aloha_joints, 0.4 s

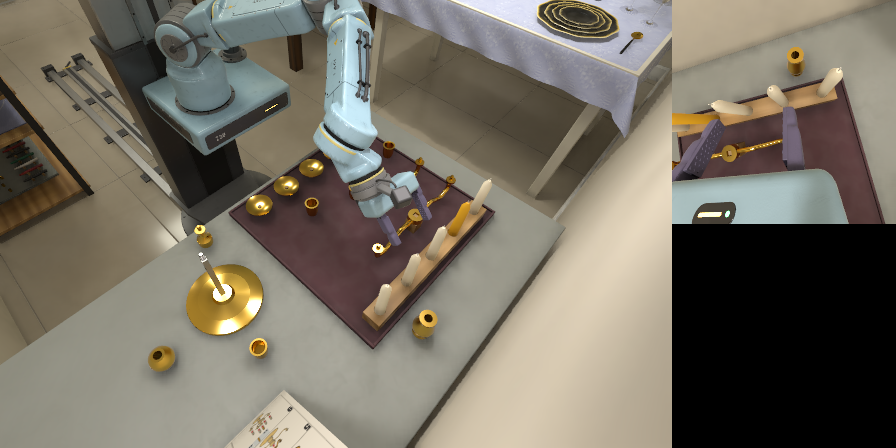R joints -30 68 -73 84 -58 -56 -50, 785 -65 162, 72 -5 -70, -7 -100 1, 72. Torso joints 480. Camera 941 -390 684, -39 42 -82, 72 70 2
[-0.525, 1.185, -1.278, 1.470, -1.009, -0.985, -0.867, 1.00, 0.480]

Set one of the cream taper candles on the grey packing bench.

[-0.514, 1.201, -1.267, 1.454, -0.999, -0.974, -0.870, 0.46, 0.480]
